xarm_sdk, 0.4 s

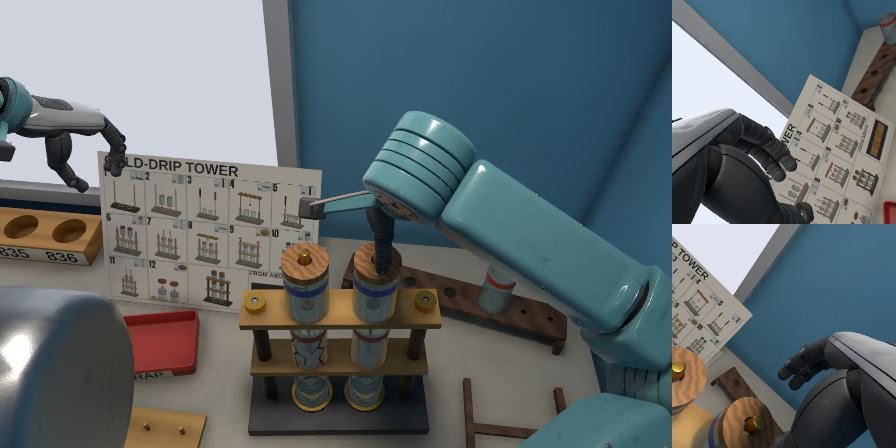R 436 -227 429, 0 0 -100, 100 4 0, 76, tips 15 2 124, 24 92 125, 6 92 125. L 519 172 402, 0 0 -100, -83 55 0, 32, tips 16 -23 124, 23 -70 125, 6 -70 124. Base. Camera 15 -220 894, 68 8 -73, 12 -99 1
right.set_servo_cartesian([435.5, -227.5, 428.7, 179.8, -0.2, 92.5])
right.set_gripper_position(669)
right.move_thumb(14.6, 1.8, 124.1)
right.move_index(23.7, 92.3, 125.1)
right.move_middle(6.1, 92.4, 125.0)
left.set_servo_cartesian([519.4, 171.6, 402.0, -180.0, 0.1, -123.5])
left.set_gripper_position(281)
left.move_thumb(15.7, -23.4, 123.5)
left.move_index(23.3, -70.1, 124.6)
left.move_middle(6.4, -70.2, 124.3)
base.move(0.0, 0.0, 0.0)

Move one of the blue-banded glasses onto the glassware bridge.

right.set_servo_cartesian([437.5, -225.3, 402.7, 179.9, -0.2, 92.4])
right.set_gripper_position(642)
right.move_thumb(15.6, 3.8, 124.1)
right.move_index(23.7, 89.3, 125.1)
right.move_middle(6.1, 89.4, 125.0)
left.set_servo_cartesian([519.8, 171.7, 402.0, -180.0, 0.1, -123.4])
left.set_gripper_position(331)
left.move_thumb(15.4, -20.3, 124.3)
left.move_index(23.5, -72.5, 125.1)
left.move_middle(6.4, -72.7, 126.0)
base.move(-0.3, -0.1, 0.0)
